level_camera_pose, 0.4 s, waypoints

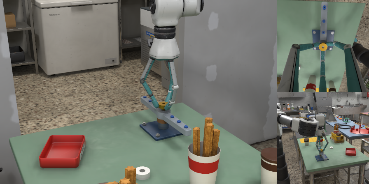R 69 437 1042, 0 100 0, 100 0 -4, 25, tips 0 -19 199, 18 9 199, -16 9 199. Base. Camera 522, 0 36 93, 100 1 0
R517609511500600500600500496025t500500500i500500500m500500500 B500500500

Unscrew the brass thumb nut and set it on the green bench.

R518609511500600500549500587011t500511497i485491495m515498496
